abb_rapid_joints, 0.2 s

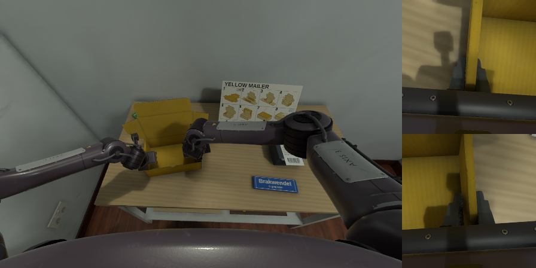R joints 69 7 -106 76 -57 -41 142, 514 14 35, 45 -4 -89, 17 -98 13, 19. L joints 46 56 -82 101 -40 -44 123, 472 245 21, 41 7 -91, 17 -98 1, 9. Torso joints 798. Base. Head 0 54. Camera 124 -1 719, 58 0 -81, 0 -100 0
T_ROB_R: MoveAbsJ [69.0,7.2,-105.8,75.9,-57.4,-41.1,142.0], vmax, fine, tool0;
T_ROB_R: g_MoveTo 19.4;
T_ROB_L: MoveAbsJ [45.9,56.2,-82.3,101.5,-40.4,-43.9,123.0], vmax, fine, tool0;
T_ROB_L: g_MoveTo 9.3;
Set_torso [797.8];
Set_base [0.0,0.0,0.0];
Set_head [0.1,54.4];

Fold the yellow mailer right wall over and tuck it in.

T_ROB_R: MoveAbsJ [68.9,5.8,-105.7,74.2,-59.1,-41.3,142.2], vmax, fine, tool0;
T_ROB_R: g_MoveTo 9.4;
T_ROB_L: MoveAbsJ [45.1,55.9,-83.8,100.4,-36.2,-44.2,120.5], vmax, fine, tool0;
T_ROB_L: g_MoveTo 8.1;
Set_torso [796.6];
Set_base [0.0,0.1,0.0];
